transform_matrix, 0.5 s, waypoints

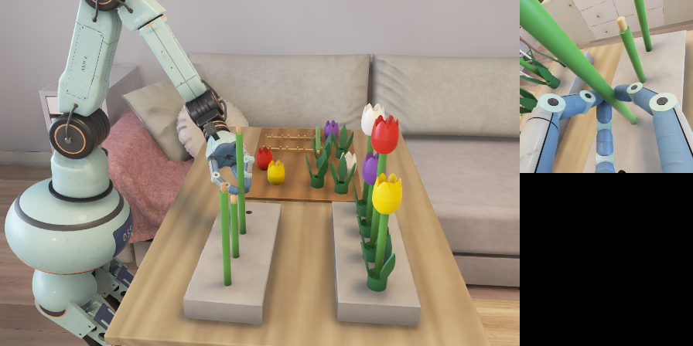R 411 -209 161, 45 -78 -44, -64 6 -77, 9, tips 0 -12 145, 16 9 146, -8 1 144. Base. Camera 533 -1145 665, -8 89 -45, 100 8 -1
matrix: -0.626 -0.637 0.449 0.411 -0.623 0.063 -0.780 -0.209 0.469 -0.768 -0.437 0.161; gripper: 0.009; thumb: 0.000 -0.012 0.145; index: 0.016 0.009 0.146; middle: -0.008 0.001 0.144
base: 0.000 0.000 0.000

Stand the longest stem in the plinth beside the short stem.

matrix: -0.626 -0.637 0.450 0.412 -0.624 0.064 -0.778 -0.210 0.467 -0.768 -0.438 0.157; gripper: 0.000; thumb: 0.000 -0.001 0.139; index: -0.006 -0.004 0.132; middle: 0.005 0.006 0.138
